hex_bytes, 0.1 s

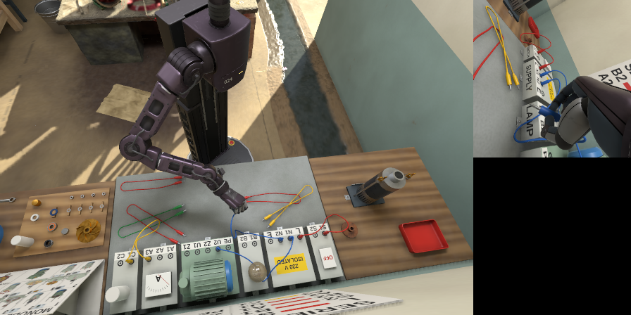R 40 907 227, 14 87 -47, 89 -31 -32, 2, tips 14 27 90, 16 45 92, 6 38 53, -9 36 47, -18 35 43. Base. Camera 1026, 3 89 46, 100 -3 0

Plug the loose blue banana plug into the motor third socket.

6F37928457C773D73FFFF800800800800800800800800800800800800800800800800800800
